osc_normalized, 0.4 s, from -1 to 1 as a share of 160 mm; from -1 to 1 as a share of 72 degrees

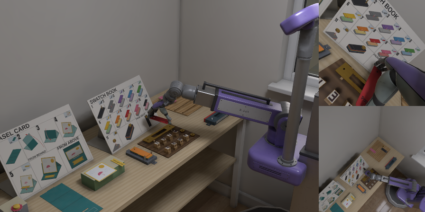R 630 251 107, -5 -5 -100, 100 2 -6, 93, tips 15 -19 117, 22 113 113, 4 111 121, -13 112 116, -28 102 98. Base. Camera -493 1775 1135, 53 -72 -45, -81 -59 0

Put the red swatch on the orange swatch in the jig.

[-0.104, 0.584, -0.046, -0.001, 0.007, -0.003, -1.00, 0.008, -0.006, 0.000, 0.000, 0.000, 0.000, 0.000, 0.000, 0.000, 0.000, -0.012, 0.005, 0.000, 0.000, 0.000, 0.000, 0.000, 0.000]
